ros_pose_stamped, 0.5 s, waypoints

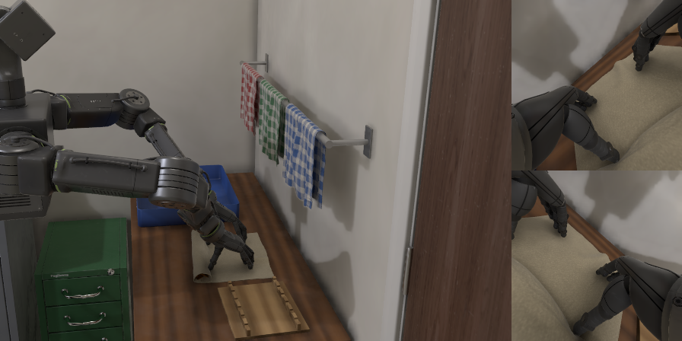R 546 -26 13, -1 12 -99, 100 5 0, 81, tips 13 -11 103, 18 86 105, 3 93 104, -11 89 102, -23 87 86. L 566 110 13, -2 -12 -99, -98 19 0, 81, tips 13 9 104, 18 -88 105, 3 -92 105, -11 -90 102, -23 -86 87. Base. Camera 205 -1436 781, 26 91 -33, 96 -27 2
right_pose: {position: {x: 0.5460, y: -0.0256, z: 0.0125}, orientation: {x: -0.687, y: -0.724, z: -0.039, w: 0.045}}
right_gripper: {position: 0.0806}
right_thumb: {thumb_x: 0.0127, thumb_y: -0.0109, thumb_z: 0.1028}
right_index: {index_x: 0.0180, index_y: 0.0859, index_z: 0.1053}
right_middle: {middle_x: 0.0035, middle_y: 0.0925, middle_z: 0.1042}
right_ring: {ring_x: -0.0106, ring_y: 0.0895, ring_z: 0.1023}
right_little: {little_x: -0.0232, little_y: 0.0869, little_z: 0.0863}
left_pose: {position: {x: 0.5663, y: 0.1098, z: 0.0133}, orientation: {x: 0.636, y: -0.770, z: 0.040, w: 0.048}}
left_gripper: {position: 0.0806}
left_thumb: {thumb_x: 0.0126, thumb_y: 0.0086, thumb_z: 0.1037}
left_index: {index_x: 0.0179, index_y: -0.0877, index_z: 0.1047}
left_middle: {middle_x: 0.0029, middle_y: -0.0915, middle_z: 0.1052}
left_ring: {ring_x: -0.0105, ring_y: -0.0896, ring_z: 0.1020}
left_little: {little_x: -0.0234, little_y: -0.0864, little_z: 0.0865}
base: {forward: 0.0000, left: 0.0000, turn_left: 0.000}

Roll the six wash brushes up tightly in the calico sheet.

right_pose: {position: {x: 0.5439, y: -0.0257, z: 0.0109}, orientation: {x: -0.687, y: -0.724, z: -0.039, w: 0.045}}
right_thumb: {thumb_x: 0.0131, thumb_y: -0.0125, thumb_z: 0.1022}
right_index: {index_x: 0.0181, index_y: 0.0890, index_z: 0.1040}
right_middle: {middle_x: 0.0032, middle_y: 0.0911, middle_z: 0.1055}
right_ring: {ring_x: -0.0105, ring_y: 0.0897, ring_z: 0.1023}
right_little: {little_x: -0.0233, little_y: 0.0883, little_z: 0.0857}
left_pose: {position: {x: 0.5636, y: 0.1103, z: 0.0114}, orientation: {x: 0.635, y: -0.770, z: 0.040, w: 0.049}}
left_thumb: {thumb_x: 0.0127, thumb_y: 0.0149, thumb_z: 0.1011}
left_index: {index_x: 0.0179, index_y: -0.0893, index_z: 0.1049}
left_middle: {middle_x: 0.0031, middle_y: -0.0920, middle_z: 0.1051}
left_ring: {ring_x: -0.0105, ring_y: -0.0905, ring_z: 0.1021}
left_little: {little_x: -0.0235, little_y: -0.0878, little_z: 0.0865}
